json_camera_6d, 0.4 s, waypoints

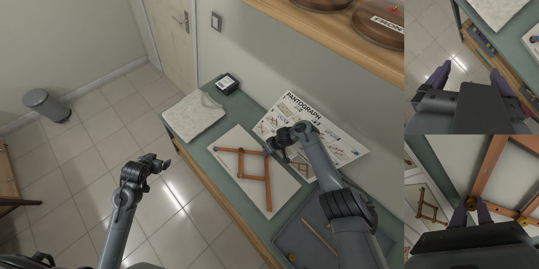R 361 99 847, 0 43 90, -91 38 -18, 26. L -207 121 721, 9 -4 100, 98 21 -8, 94. Base. Camera 861, 0 -43 -90
{"right": {"position": [0.361, 0.099, 0.847], "rotation": [0.421, 0.819, -0.390, -0.907, 0.380, -0.181], "gripper": 0.026}, "left": {"position": [-0.207, 0.121, 0.721], "rotation": [0.202, -0.978, -0.054, 0.975, 0.206, -0.078], "gripper": 0.094}, "base": [0.000, 0.000, 0.000]}

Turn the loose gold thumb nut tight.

{"right": {"position": [0.360, 0.100, 0.846], "rotation": [-0.436, 0.812, -0.387, -0.900, -0.395, 0.185], "gripper": 0.000}, "left": {"position": [-0.207, 0.122, 0.722], "rotation": [0.202, -0.979, -0.042, 0.976, 0.205, -0.078], "gripper": 0.094}, "base": [0.000, 0.000, 0.000]}
